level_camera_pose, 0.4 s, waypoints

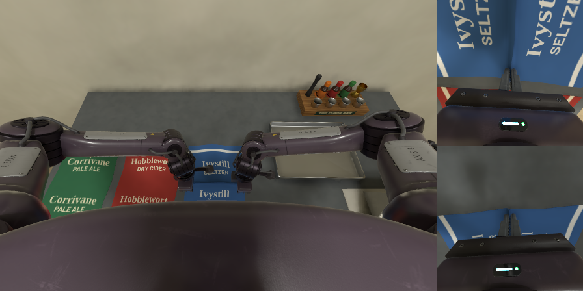R 91 716 199, -1 100 0, -2 0 -100, 2. L -117 716 205, 0 100 0, -2 0 -100, 2. Base. Head 0 62. Camera 730, 0 88 47, 100 0 0
R523679300499600500498500400002 L471679301500600500498500400002 B500500500 E500500

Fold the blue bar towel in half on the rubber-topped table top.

R523676300500600500498500400001 L471676301500600500498500400000 E501500
